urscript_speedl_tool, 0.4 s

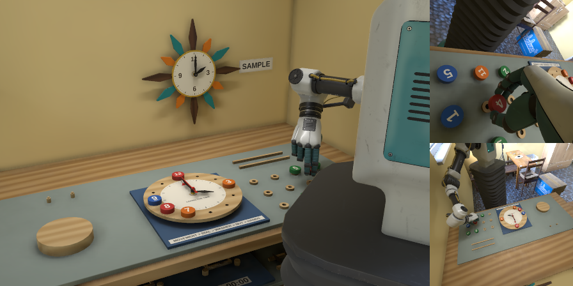R 264 529 1148, 0 100 0, -25 0 -97, 27, tips 15 26 124, 24 68 125, 6 68 125, -10 40 60, -21 40 54. Base. Camera 590, 0 37 93, 100 0 0

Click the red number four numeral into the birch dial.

speedl(in_tool([-0.143, 0.138, -0.040, 0.00, -0.01, 0.56]), a=5)
rq_move(223)
set_thumb([0.000, 0.000, 0.000])
set_index([0.000, 0.000, 0.000])
set_middle([0.000, 0.000, 0.000])
set_ring([0.000, 0.002, -0.004])
set_little([-0.001, 0.003, -0.005])
set_base([0.000, 0.000, 0.000])
